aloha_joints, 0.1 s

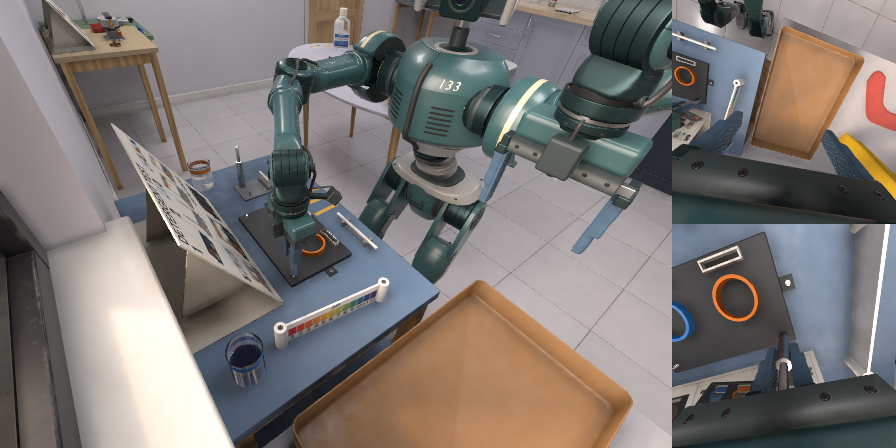R joints 95 -3 -103 54 -78 82 -115, 542 42 84, 0 0 -100, 16 99 0, 18. L joints -18 130 33 89 128 -99 20, 412 373 347, 0 0 -100, 0 100 0, 110. Torso joints 382. Base. Camera 818 429 599, -53 -52 -67, -74 67 7
[-0.318, 2.263, 0.584, 1.561, 2.228, -1.720, 0.356, 1.00, 1.654, -0.053, -1.797, 0.938, -1.361, 1.436, -2.015, 0.16, 0.382, 0.000, 0.000, 0.000]

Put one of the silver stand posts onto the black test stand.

[-0.318, 2.263, 0.584, 1.561, 2.228, -1.720, 0.356, 1.00, 1.650, -0.054, -1.799, 0.937, -1.363, 1.433, -2.016, 0.00, 0.382, 0.000, 0.000, 0.000]
